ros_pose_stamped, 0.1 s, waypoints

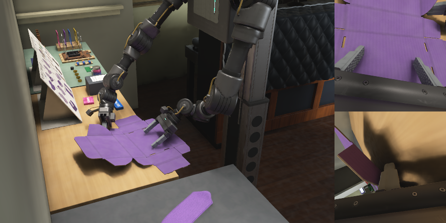R 595 -51 801, 32 78 -54, -20 -50 -84, 0. L 405 42 800, 80 -7 -59, -5 -100 5, 107. Base. Camera 832 1291 1650, -33 -81 -48, -92 38 -1
right_pose: {position: {x: 0.5948, y: -0.0508, z: 0.8007}, orientation: {x: -0.861, y: 0.167, z: -0.093, w: 0.471}}
right_gripper: {position: 0.0000}
left_pose: {position: {x: 0.4050, y: 0.0416, z: 0.8001}, orientation: {x: 0.893, y: -0.011, z: 0.449, w: 0.031}}
left_gripper: {position: 0.1073}
base: {forward: 0.0000, left: 0.0000, turn_left: 0.000}

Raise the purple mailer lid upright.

right_pose: {position: {x: 0.5929, y: -0.0501, z: 0.8127}, orientation: {x: -0.855, y: 0.122, z: -0.103, w: 0.493}}
left_pose: {position: {x: 0.4050, y: 0.0416, z: 0.7881}, orientation: {x: 0.898, y: -0.009, z: 0.440, w: 0.006}}
left_gripper: {position: 0.1075}
